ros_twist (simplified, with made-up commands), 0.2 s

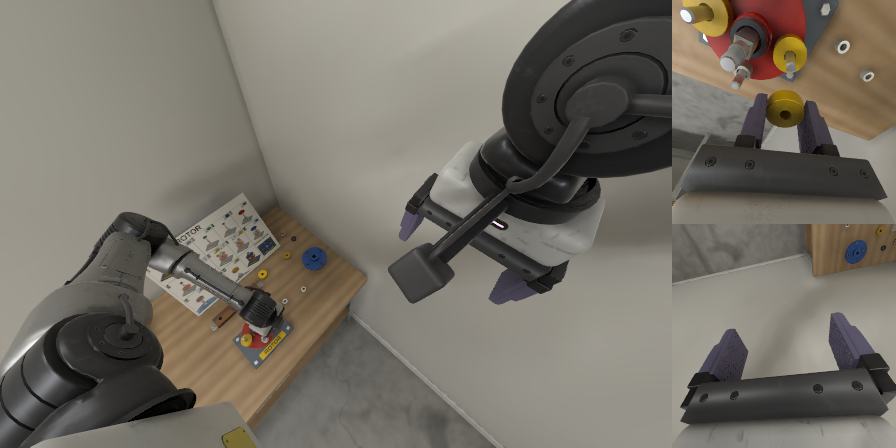R 379 27 742, 0 0 -100, 0 100 0, 94. L 187 300 157, 0 0 -100, 96 27 0, 37. Base. Camera 213 47 960, 41 37 -83, 67 -74 0

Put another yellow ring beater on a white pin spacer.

right_twist: {linear: {x: 0.000, y: 0.000, z: 0.000}, angular: {x: 0.00, y: 0.00, z: 0.00}}
right_gripper: {position: 0.094}
left_twist: {linear: {x: -0.156, y: -0.018, z: 0.072}, angular: {x: 0.00, y: 0.00, z: 0.00}}
left_gripper: {position: 0.031}
cmd_vel: {linear: {x: 0.000, y: 0.000}, angular: {z: 0.00}}
